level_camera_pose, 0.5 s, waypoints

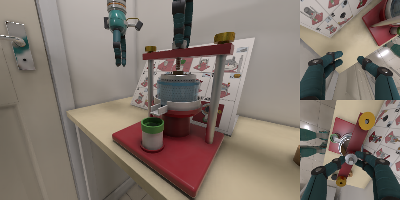R 65 -60 274, 1 100 -1, 33 0 94, 21, tips 0 -19 145, 12 20 146, -12 19 146. L -107 -28 431, -1 100 -1, 13 -1 -99, 35, tips 0 27 146, 12 -26 147, -12 -26 147. Base. Head 34 15. Camera 174, 0 26 97, 100 0 0
R516485319501600499533500594021t500500500i500500500m500500500 L473493358499600499513499401035t500500500i500500500m500500500 B500500500 E500500

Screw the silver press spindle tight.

R516485319500600500600500510007t500512496i500492497m500493498 Lm500499499 E499500
